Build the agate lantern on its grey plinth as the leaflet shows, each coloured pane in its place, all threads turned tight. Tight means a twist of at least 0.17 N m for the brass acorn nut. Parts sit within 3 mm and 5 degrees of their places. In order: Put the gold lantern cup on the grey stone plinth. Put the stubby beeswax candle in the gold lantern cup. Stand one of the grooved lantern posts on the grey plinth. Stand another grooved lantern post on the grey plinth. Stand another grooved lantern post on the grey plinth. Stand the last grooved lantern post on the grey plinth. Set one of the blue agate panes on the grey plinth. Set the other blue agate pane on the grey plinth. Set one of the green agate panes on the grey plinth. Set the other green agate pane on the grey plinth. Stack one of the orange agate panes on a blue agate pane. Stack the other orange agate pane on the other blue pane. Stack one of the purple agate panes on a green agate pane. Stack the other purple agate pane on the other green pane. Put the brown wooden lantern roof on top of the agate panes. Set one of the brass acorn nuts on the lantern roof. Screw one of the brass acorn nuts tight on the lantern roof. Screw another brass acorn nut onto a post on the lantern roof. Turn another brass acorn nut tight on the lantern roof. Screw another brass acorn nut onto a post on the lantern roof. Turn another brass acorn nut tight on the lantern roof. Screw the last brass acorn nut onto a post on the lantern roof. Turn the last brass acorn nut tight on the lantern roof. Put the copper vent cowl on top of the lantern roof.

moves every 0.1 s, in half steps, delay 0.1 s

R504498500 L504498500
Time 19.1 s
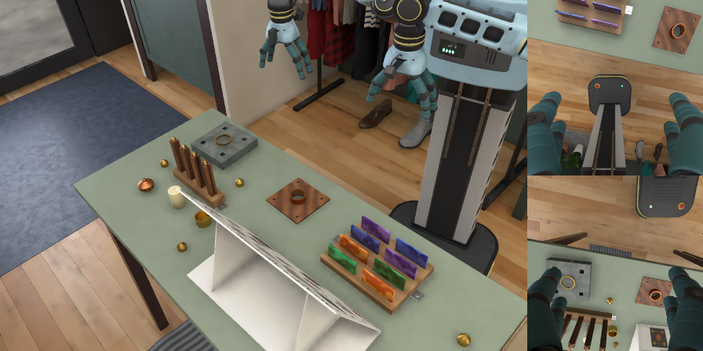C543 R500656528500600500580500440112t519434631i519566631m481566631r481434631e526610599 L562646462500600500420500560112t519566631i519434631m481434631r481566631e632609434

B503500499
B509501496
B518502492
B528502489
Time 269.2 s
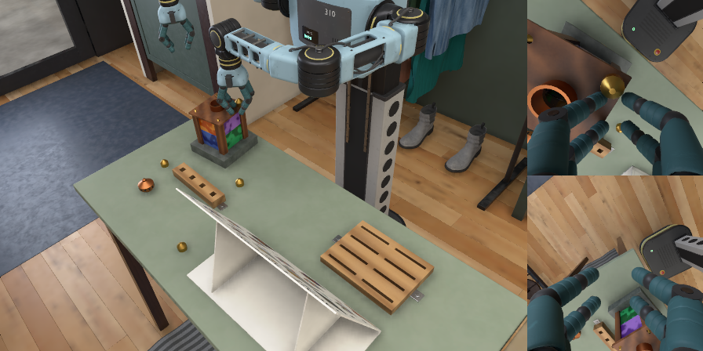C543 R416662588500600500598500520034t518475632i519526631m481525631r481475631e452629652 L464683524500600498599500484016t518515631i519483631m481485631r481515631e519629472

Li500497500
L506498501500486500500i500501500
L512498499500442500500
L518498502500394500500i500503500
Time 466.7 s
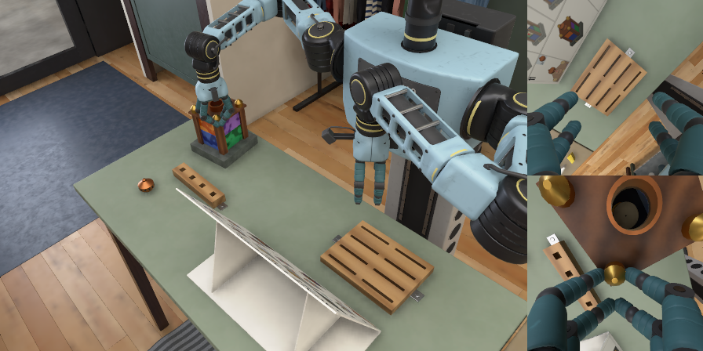C543 R450684510501600498597500524018t518483630i519517631m481505627r481494627e503622565 L538662416500600500517500599079t519548631i519452631m481452631r481548631e574619350

hold
R502496500
hold
hold
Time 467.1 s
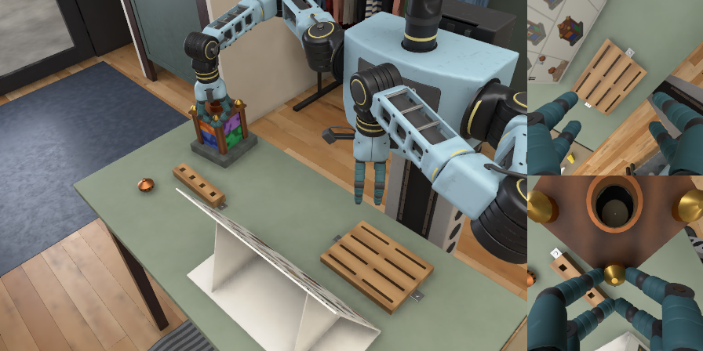C543 R449684510500600498600500509018t518483630i519517631m481505627r481494627e503622565 L538662416500600500517500599079t519548631i519452631m481452631r481548631e574619350

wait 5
R498494500500530500500
R494494499500556500500
R492496501500570500500
R494496501500564500500
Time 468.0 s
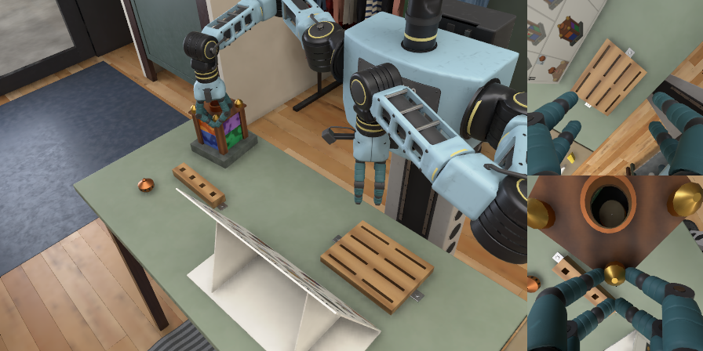C543 R449683510500600498600500496018t518483630i519517631m481505627r481494627e503622565 L538662416500600500517500599079t519548631i519452631m481452631r481548631e574619350

R496496502502550500500
R498496502502534500500e492506497
R500496500500520500500
hold
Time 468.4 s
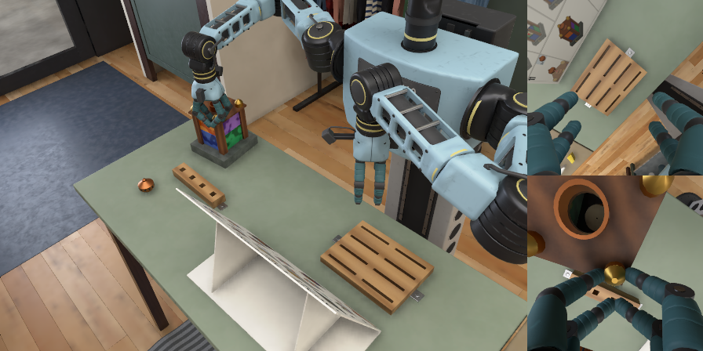C543 R447683510500600498594500466018t518483630i519517631m481505627r481494627e502621565 L538662416500600500517500599079t519548631i519452631m481452631r481548631e574619350

hold
hold
hold
R498496502502528500500
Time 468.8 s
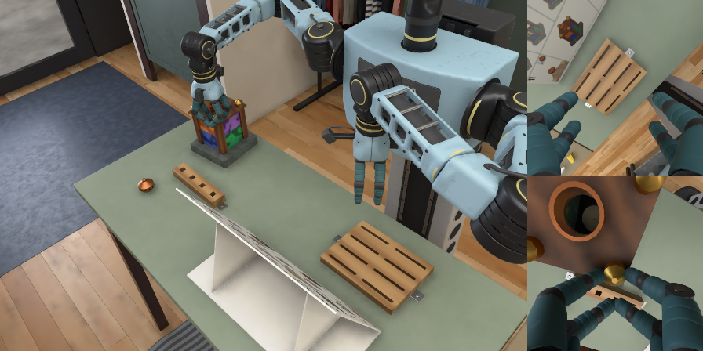C543 R447683510500600498593500462018t518483630i519517631m481505627r481494627e502622565 L538662416500600500517500599079t519548631i519452631m481452631r481548631e574619350

R496496504502556500500
R493496505502570500500
R495496506500566500500
R497496506500550500500
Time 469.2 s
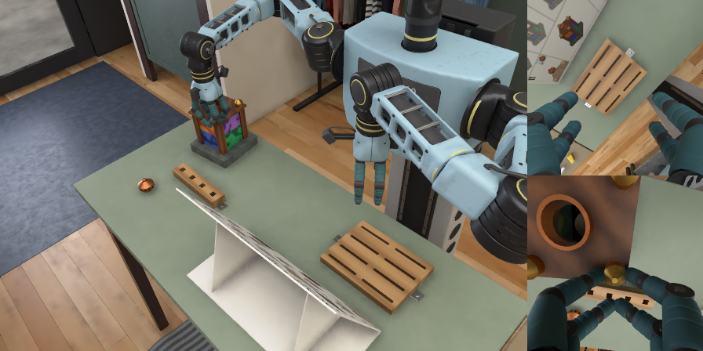C543 R446683510499600499579500439018t518483630i519517631m481505627r481494627e501622565 L538662416500600500517500599079t519548631i519452631m481452631r481548631e574619350

R500496504500534500500
R500496502500520500500
hold
hold
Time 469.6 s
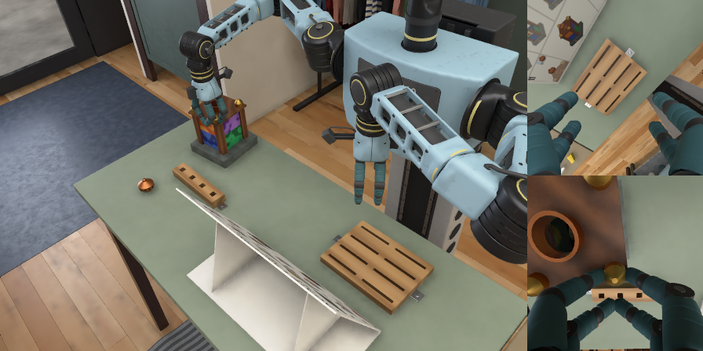C543 R446683511499600498566499425018t518483630i519517631m481505627r481494627e501621565 L538662416500600500517500599079t519548631i519452631m481452631r481548631e574619350

hold
hold
Rt501519492i499469484m500482490r500517490
Rt501523489i499464479m500477485r500522486
R502496502502512500500t501524489i499463478r500523485
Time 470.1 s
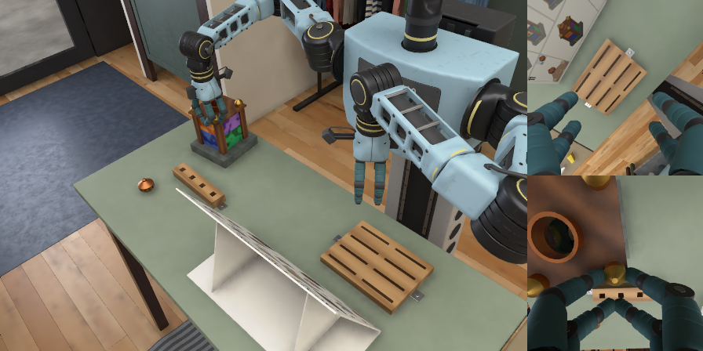C543 R445683511499600498565499424018t518483630i519517631m481505627r481494627e501621564 L538662416500600500517500599079t519548631i519452631m481452631r481548631e574619350

R502496504502534500500i499463478m500477485e498508500
R499496506502550500500i499463478r500523485
R499494506500552500500
R499494506500544502500
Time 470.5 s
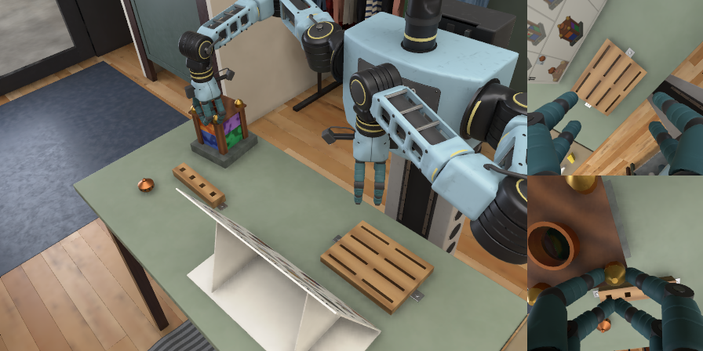C543 R445684512499600499551500414017t518483630i519517631m481504627r481494627e501622565 L538662416500600500517500599079t519548631i519452631m481452631r481548631e574619350

R502494504500534502500
R502496502500522500500
R504496502
hold
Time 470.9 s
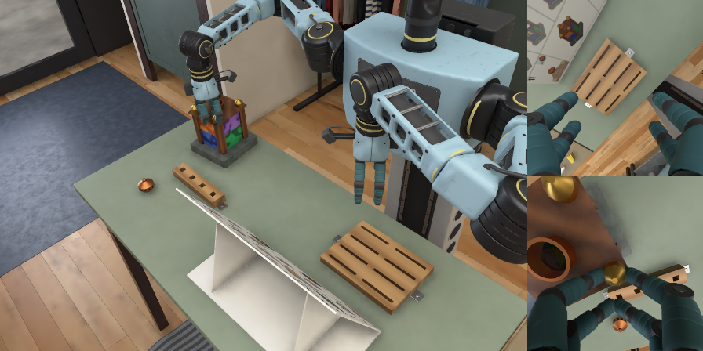C543 R445683512498600499536500407017t518483630i519517631m481504627r481494627e502621565 L538662416500600500517500599079t519548631i519452631m481452631r481548631e574619350

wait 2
R502494500t500513495i499480491m500488493r500512493
R502492500t501500500i500499500m500499500r500499500
Rt500498500i500502500m500502500r500498500
Rt500496500i500504500m500504500r500496500
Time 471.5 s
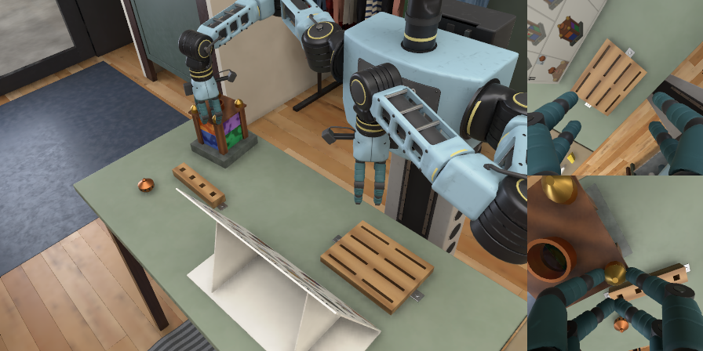C543 R445683513498600499535499406020t518482631i519519631m481505627r481493627e502621565 L538662416500600500517500599079t519548631i519452631m481452631r481548631e574619350

Rt500495500i500504499m500511501r500492501
Rt500494500i500504499m500513502r500489502
R504498500t500498500i500502500m500512503r500489503
Rm500508502
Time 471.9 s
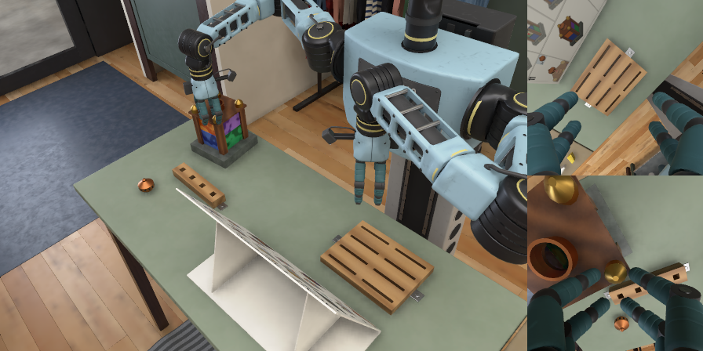C543 R445683513499600499534500406031t518476631i519523631m481515629r481484628e502621565 L538662416500600500517500599079t519548631i519452631m481452631r481548631e574619350

R504496500t500495500i500506500m500512502r500488502
R504484498t500489500i500512500m500516501r500485501
R502470498i500511500
R494460495r500491500
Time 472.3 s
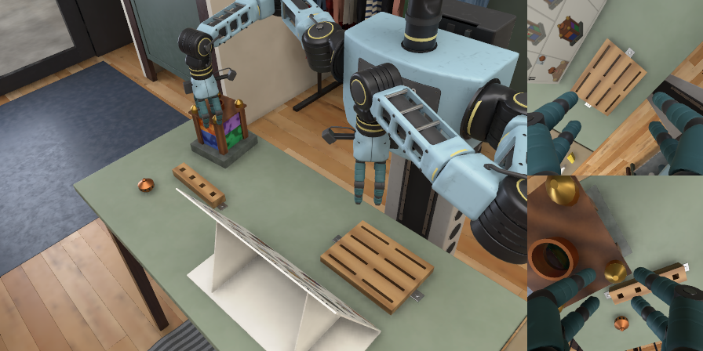C543 R445681512499600499534500406048t518468631i519532631m481531631r481469631e502621565 L538662416500600500517500599079t519548631i519452631m481452631r481548631e574619350

R481462490
R450480477
R419504463502498500500
R390530448502496500500
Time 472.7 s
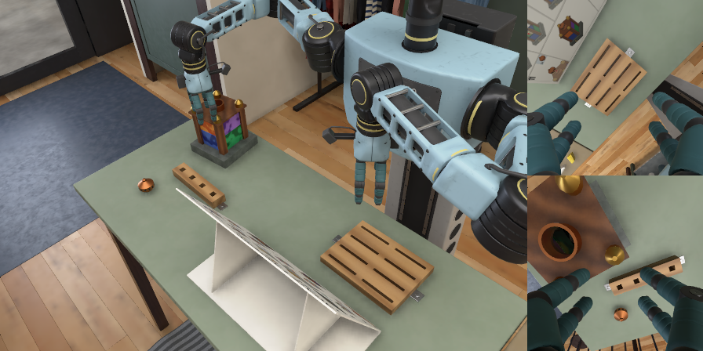C543 R440677511499600499534500406053t518466631i519535631m481535631r481465631e499622564 L538662416500600500517500599079t519548631i519452631m481452631r481548631e574619350

R375550441500494500500
R367562436
R365570436500496502500
R367578436502496502500
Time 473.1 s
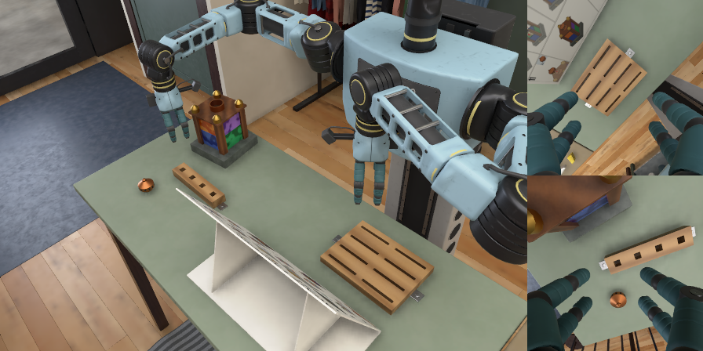C543 R420684501501600499537499407053t518466631i519535631m481535631r481465631e481627553 L538662416500600500517500599079t519548631i519452631m481452631r481548631e574619350

R371584438502494502500
R381586443e423548371
R396586451502496504500
R425572465
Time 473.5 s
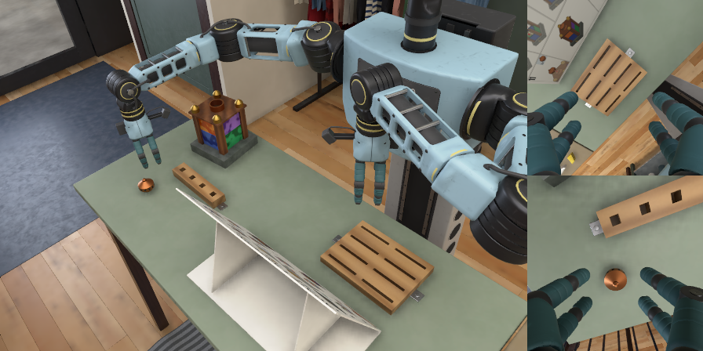C543 R399698492502600499539498408053t518466631i519535631m481535631r481465631e465636534 L538662416500600500517500599079t519548631i519452631m481452631r481548631e574619350

R454554478
R477532490501498506500
hold
hold
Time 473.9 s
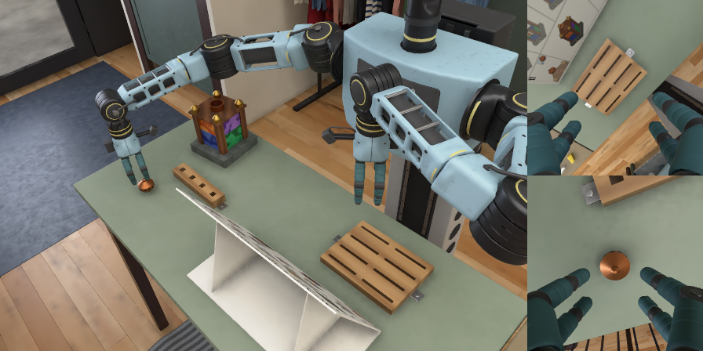C543 R390707488501600500540499408053t518466631i519535631m481535631r481465631e460641519 L538662416500600500517500599079t519548631i519452631m481452631r481548631e574619350

hold
hold
hold
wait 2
R504512498
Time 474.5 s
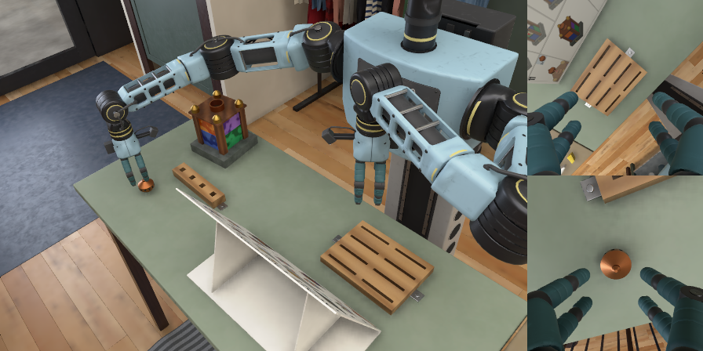C543 R390707488500600500540500408053t518466631i519535631m481535631r481465631e460641520 L538662416500600500517500599079t519548631i519452631m481452631r481548631e574619350

R504530498
R504548498
R504558498
R504552498
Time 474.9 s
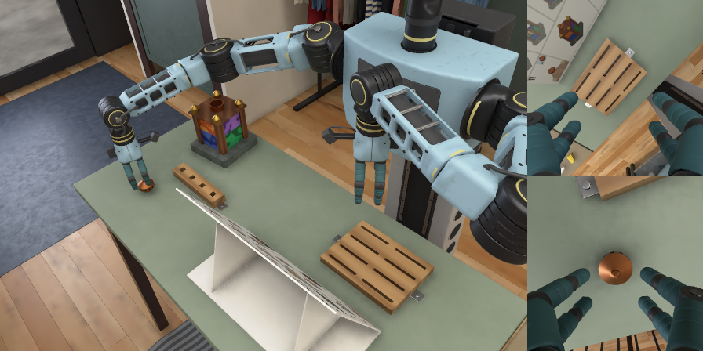C543 R390712488500600500540500408053t518466631i519535631m481535631r481465631e460642518 L538662416500600500517500599079t519548631i519452631m481452631r481548631e574619350

R504542500
R502526500
R504516500t500506500i500494500m500494500r500506500
Rt500512500i500488500m500488500r500512500
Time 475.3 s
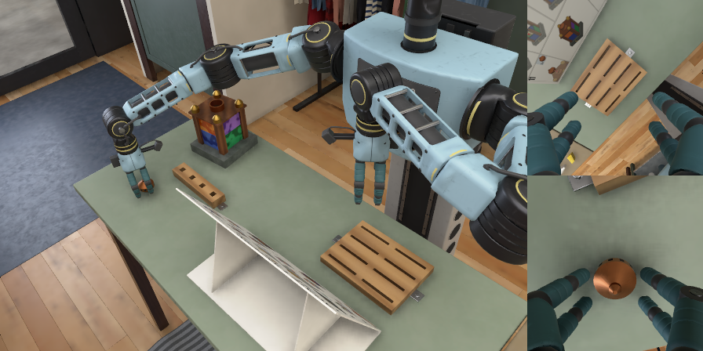C543 R390719487500600500540500408052t518466631i519534631m481534631r481466631e460646516 L538662416500600500517500599079t519548631i519452631m481452631r481548631e574619350

R504504500i500488500m500488500
Rt500511500i500488500m500488500r500512500
Rt500498500i500500499m500488500r500511500
Rt500501500i500498499m500492500
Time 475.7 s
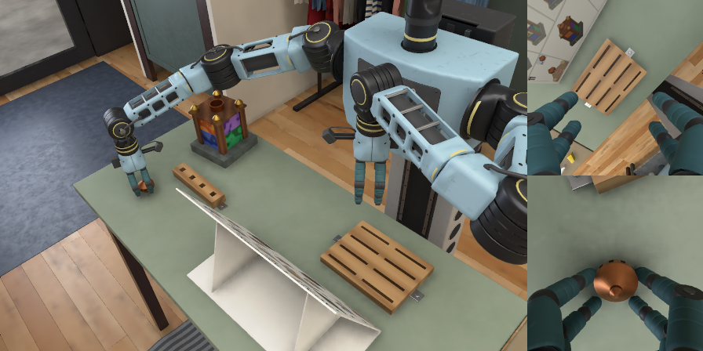C543 R390720488500600500540500408039t518473632i519529632m481522631r481478631e460646516 L538662416500600500517500599079t519548631i519452631m481452631r481548631e574619350

R502500498t500505499i500491498m500497499r500503499
Rt500511498i500484497m500494497r500506497
Rt500513496i500480495m500490495r500510495
R504496500r500509496
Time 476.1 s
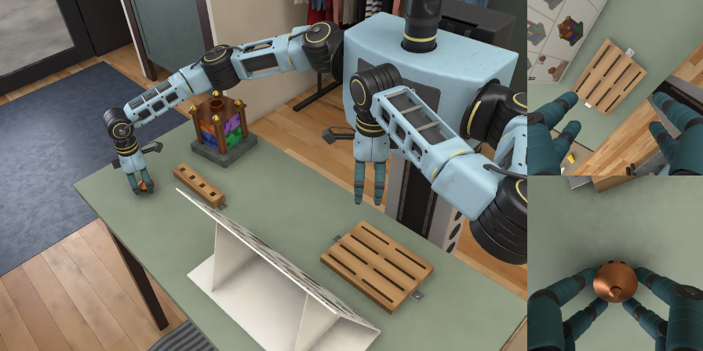C543 R390720487500600500540500408038t518473631i519528631m481513629r481487629e460646515 L538662416500600500517500599079t519548631i519452631m481452631r481548631e574619350

R504482500t500514496i500479494m500492497r500507497
R504464502m500497499
R508428505m500499500r500502500
R517398512
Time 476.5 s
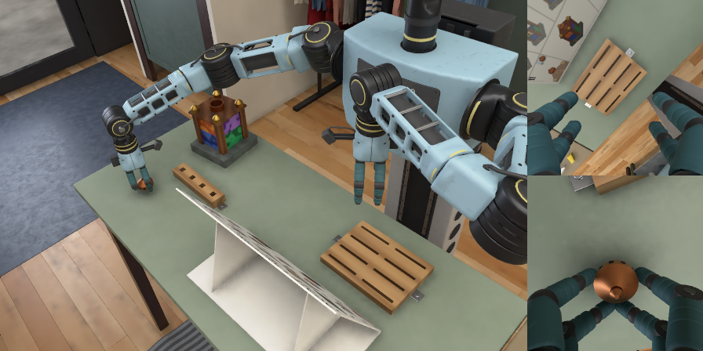C543 R390717488500600500540500408038t518474631i519528631m481507627r481492626e460645516 L538662416500600500517500599079t519548631i519452631m481452631r481548631e574619350

R534372523
R553360537
R572362553
R590372566
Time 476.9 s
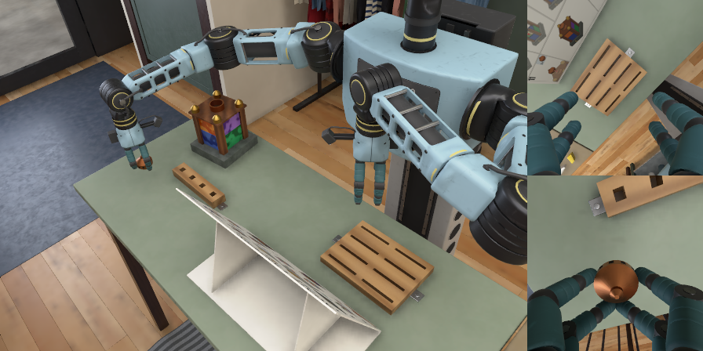C543 R395698491499600500540500408038t518474631i519528631m481508627r481493627e462638527 L538662416500600500517500599079t519548631i519452631m481452631r481548631e574619350

R604386577
R615400585
R623416589
R628430594e608464594
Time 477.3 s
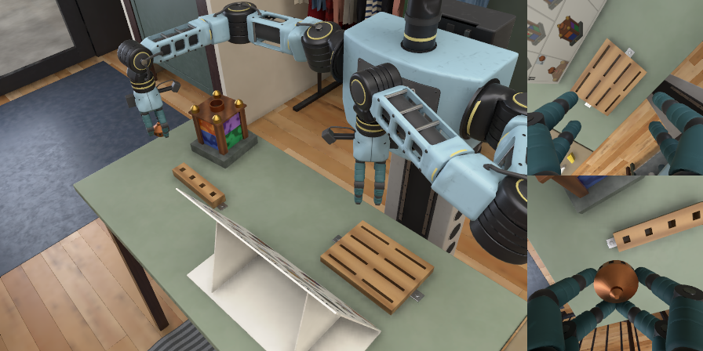C543 R413678505498600500540501408038t518474631i519528631m481508627r481493627e477628550 L538662416500600500517500599079t519548631i519452631m481452631r481548631e574619350

R632444596e623472587
R634460598
R630482594
R619500585
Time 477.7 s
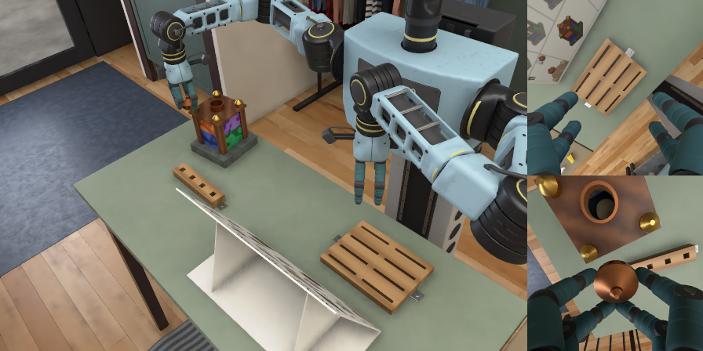C543 R434671521498600500540501408038t518474631i519528631m481508627r481493627e498623564 L538662416500600500517500599079t519548631i519452631m481452631r481548631e574619350

R589516564
R559524541
R530520521
R515512509
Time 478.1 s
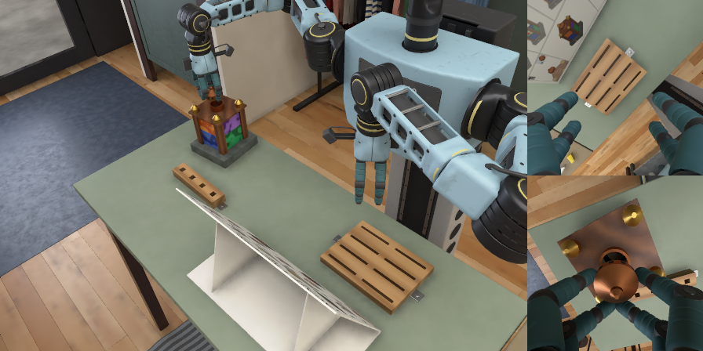C543 R445674529499600500540500408038t518474631i519528631m481508627r481493627e511622567 L538662416500600500517500599079t519548631i519452631m481452631r481548631e574619350

R508504503
hold
hold
hold
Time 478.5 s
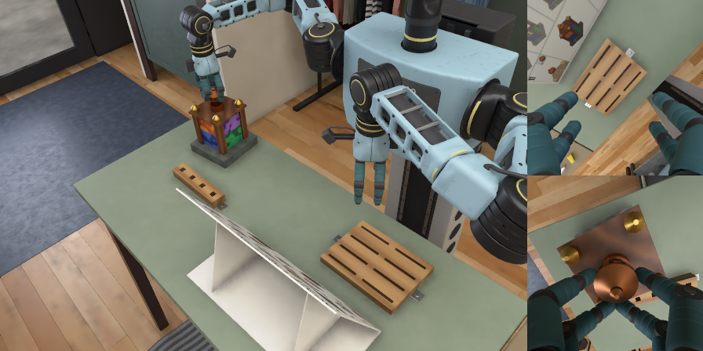C543 R445675530500600500540500408038t518474631i519528631m481508627r481493627e512621568 L538662416500600500517500599079t519548631i519452631m481452631r481548631e574619350

hold
hold
R502500500
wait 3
R502500498
R502504498
R502508498
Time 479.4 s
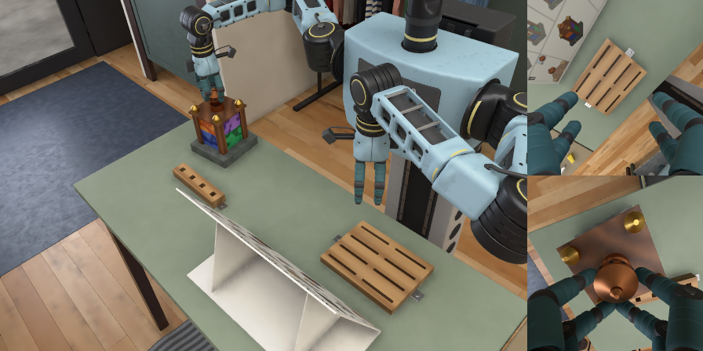C543 R445675530500600500540500408038t518474631i519528631m481508627r481493627e512621568 L538662416500600500517500599079t519548631i519452631m481452631r481548631e574619350

R502510498
R502512500e496508500
R502512500
R502510500
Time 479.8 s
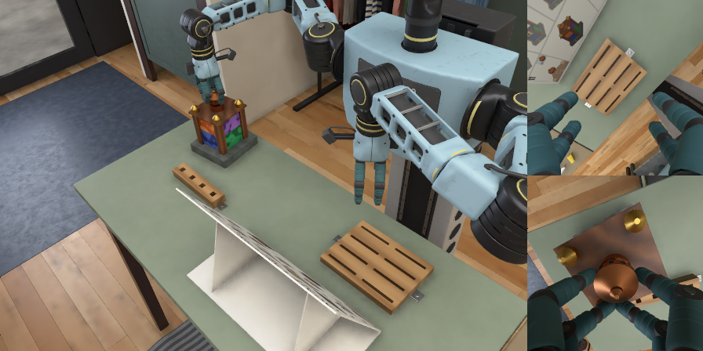C543 R445677530500600500540500408038t518474631i519528631m481508627r481493627e512622567 L538662416500600500517500599079t519548631i519452631m481452631r481548631e574619350

R502510500
R502508498
R504510498
R504508500
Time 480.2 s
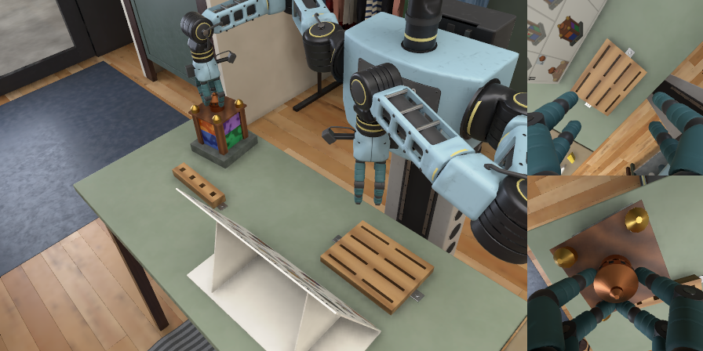C543 R445679529500600500540500408038t518474631i519528631m481508627r481493627e512622568 L538662416500600500517500599079t519548631i519452631m481452631r481548631e574619350

R504508500
hold
hold
hold
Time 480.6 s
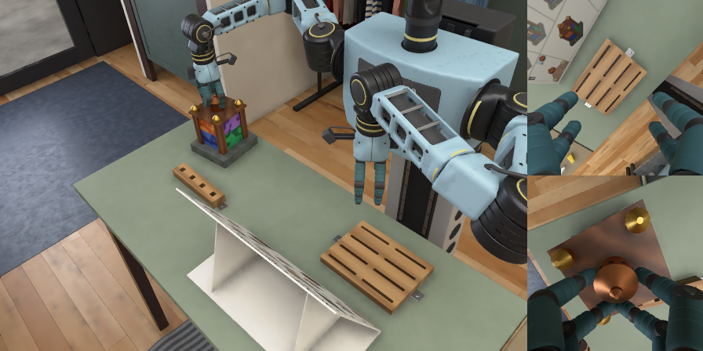C543 R445681530500600500540500408038t518474631i519528631m481508627r481493627e512622568 L538662416500600500517500599079t519548631i519452631m481452631r481548631e574619350

Rt500508498i500487497m500501500
R502498500t500501500i500498500m500501500r500501500
R502496500t500498500i500502500m500502500r500498500
Rt500496500i500504500m500504500r500496500
Rt500492500i500507500m500513502r500486502
Rt500489500i500511499m500523503r500477503
Rt500494500i500506499m500521503r500478503
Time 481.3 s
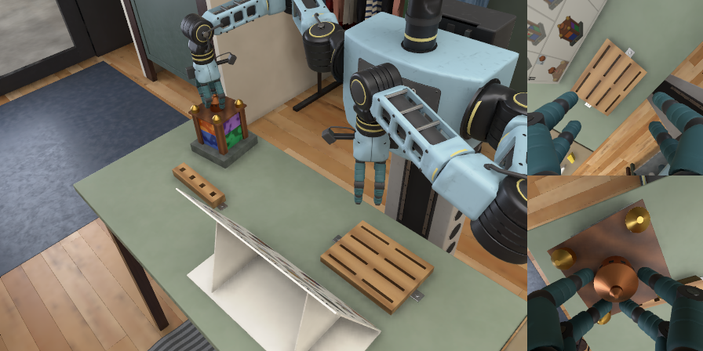C543 R445680530500600500540500408050t518468631i519533631m481515628r481486628e512622568 L538662416500600500517500599079t519548631i519452631m481452631r481548631e574619350

Rt500499500i500500499m500515502r500484502
R502496500t500498500i500501500m500512501r500487501
R502482500t500486500i500513500m500520501r500480501
R500462498500494500500
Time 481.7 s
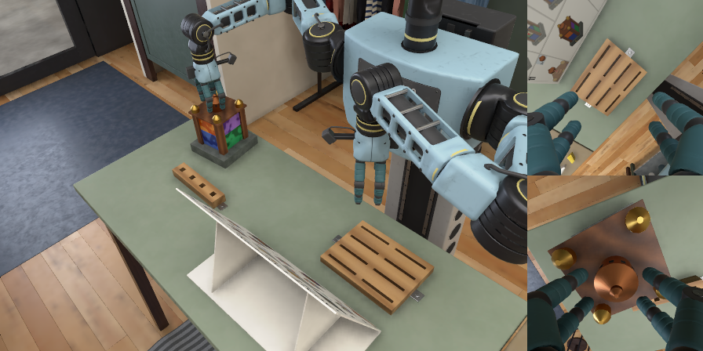C543 R445680530500600500540500408059t518462631i519538631m481535631r481465630e512622568 L538662416500600500517500599079t519548631i519452631m481452631r481548631e574619350

R487442493500470500500i500511500
R469432483500440500500r500494500
R448438475500404500500e429512482
R433450468502378500500e414516474
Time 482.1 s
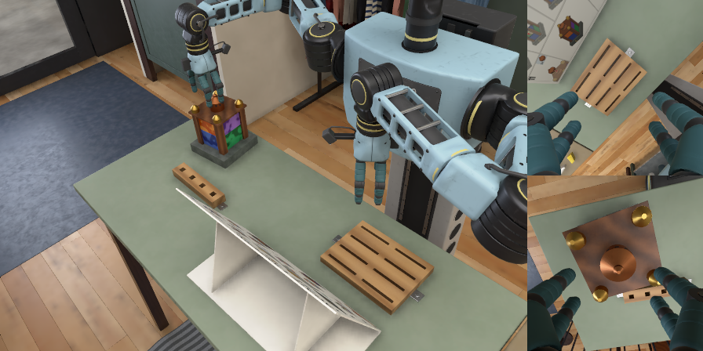C543 R442671528500600500557500418084t518449631i519550631m481550631r481450631e509622567 L538662416500600500517500599079t519548631i519452631m481452631r481548631e574619350

R423462463502360500500
R419472461500352500500
R419480461500350502500
R419486459500350502500
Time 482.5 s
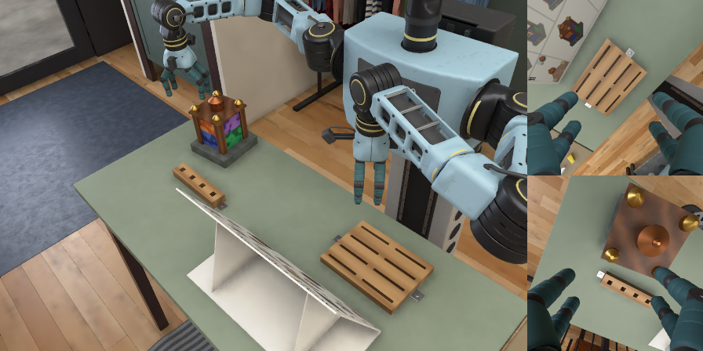C543 R429665523501600500598499480085t518449631i519550631m481550631r481450631e495624562 L538662416500600500517500599079t519548631i519452631m481452631r481548631e574619350

R419490461500350502500
R417494460500348502500
R417496460500348502500
R417500460500348504500
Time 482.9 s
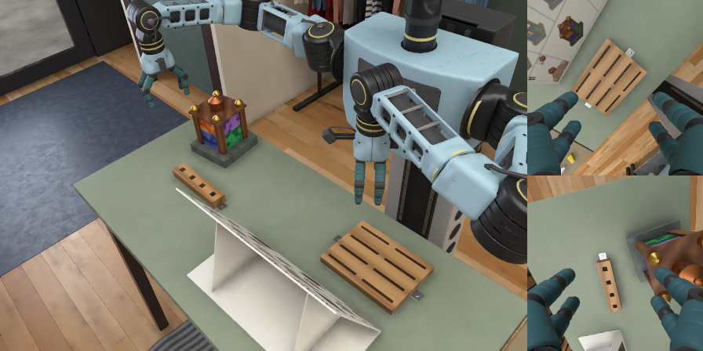C543 R414664516501600500574499568085t518449631i519550631m481550631r481450631e479627551 L538662416500600500517500599079t519548631i519452631m481452631r481548631e574619350

R419502461500350504500
R423502463500356504500
R437502468500380502500
R454502476502410502500e463502446 Le500500500
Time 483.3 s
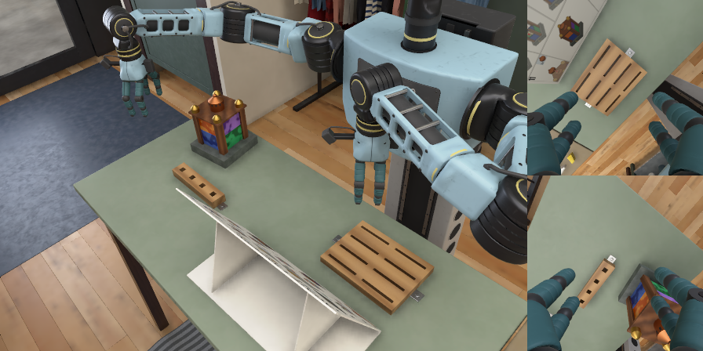C543 R402664511501600499512501599085t518449631i519550631m481550631r481450631e471629543 L538662416500600500517500599079t519548631i519452631m481452631r481548631e574619350

R473500486502446502500
R489498493
hold
hold
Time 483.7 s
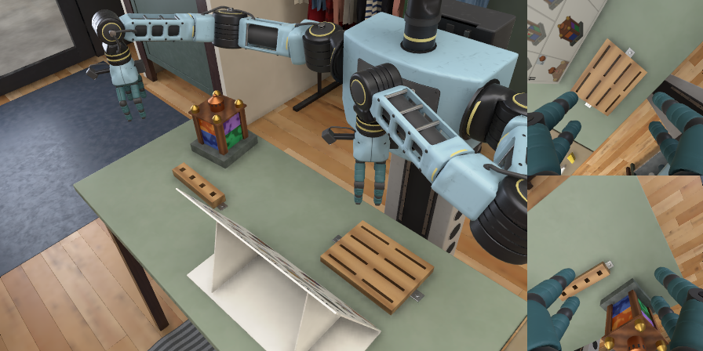C543 R397665508501600500481500598085t518449631i519550631m481550631r481450631e466629536 L538662416500600500517500599079t519548631i519452631m481452631r481548631e574619350

R502498500500498502500
hold
hold
hold
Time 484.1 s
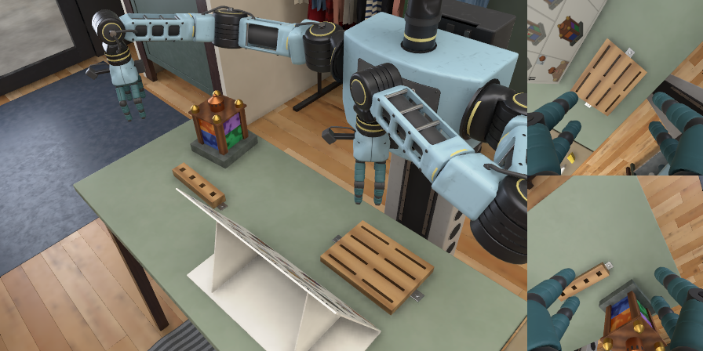C543 R397665508500600500480500598085t518449631i519550631m481550631r481450631e466629536 L538662416500600500517500599079t519548631i519452631m481452631r481548631e574619350

hold
hold
hold
hold
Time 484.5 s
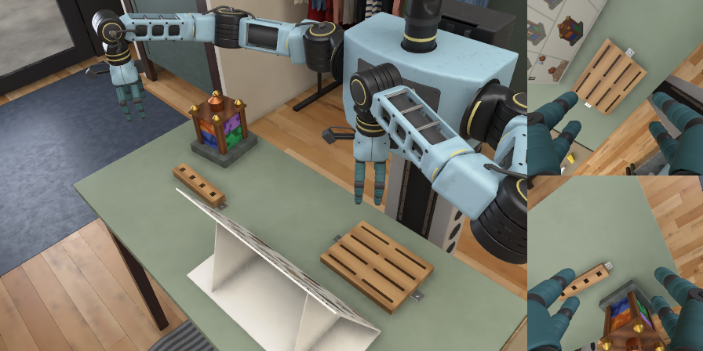C543 R397664508500600500480500598085t518449631i519550631m481550631r481450631e466629536 L538662416500600500517500599079t519548631i519452631m481452631r481548631e574619350

hold
hold
hold
hold
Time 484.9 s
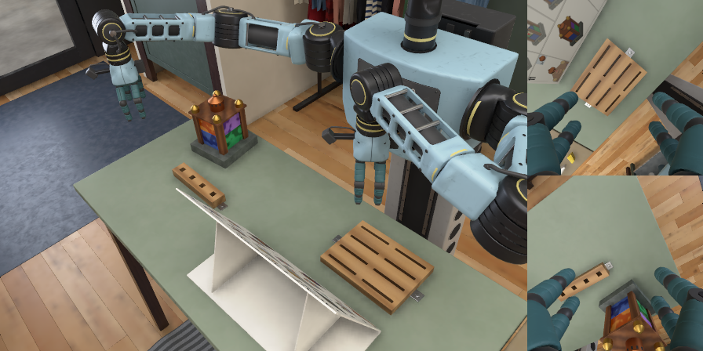C543 R397665508500600500480500598085t518449631i519550631m481550631r481450631e466629536 L538662416500600500517500599079t519548631i519452631m481452631r481548631e574619350

done
